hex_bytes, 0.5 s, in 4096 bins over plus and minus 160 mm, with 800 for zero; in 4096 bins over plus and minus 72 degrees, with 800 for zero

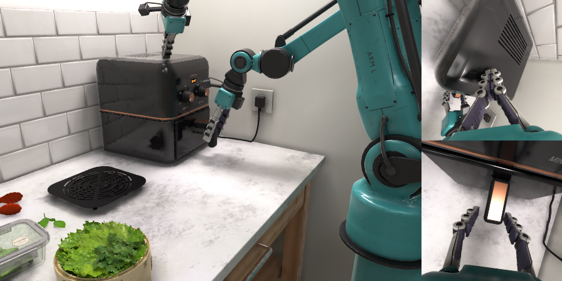R 11 341 1086, -34 93 17, 45 0 89, 60. L -136 88 1102, -23 76 61, -27 -66 71, 0. Camera 429, 0 32 95, 100 -1 0

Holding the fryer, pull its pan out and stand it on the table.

8068028738008008007B58007FF800800800800FFF
